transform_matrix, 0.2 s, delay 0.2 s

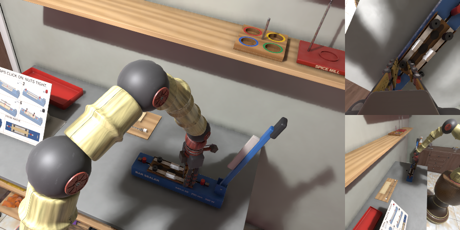R 575 -163 98, 0 0 -100, 73 68 0, 27. Base. Camera -121 -322 1081, 69 25 -68, 42 -90 9
matrix: -0.681 0.733 -0.004 0.575 0.733 0.681 0.003 -0.163 0.005 -0.001 -1.000 0.098; gripper: 0.027
base: 0.000 0.000 0.000

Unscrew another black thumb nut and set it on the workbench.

matrix: 0.010 1.000 -0.003 0.575 1.000 -0.010 0.006 -0.164 0.006 -0.003 -1.000 0.097
